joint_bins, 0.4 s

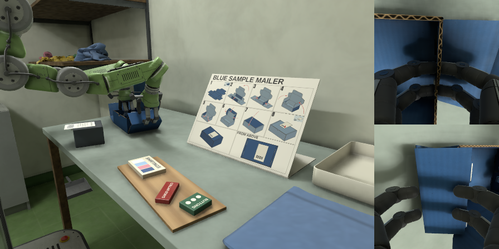R joints 6 -11 76 37 77 -130 -37, 521 -123 873, 0 49 -87, 10 87 49, 44, tips 19 -30 131, 18 30 131, -18 30 130, -18 -30 130. L joints -6 -3 65 38 137 125 48, 546 146 825, 1 0 -100, 8 100 0, 0, tips 18 8 129, 18 -6 129, -18 -8 130, -18 7 130. Torso joints 684. Base. Camera 27 -1114 1141, 57 78 -27, 80 -60 -2

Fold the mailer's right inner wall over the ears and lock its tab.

111 132 116 130 120 150 126 90 128 128 128 128 128 128 128 129 129 128 128 128 128 130 126 127 128 127 128 0 128 128 128 128 128 128 128 128 128 128 128 128 128 128 128 128
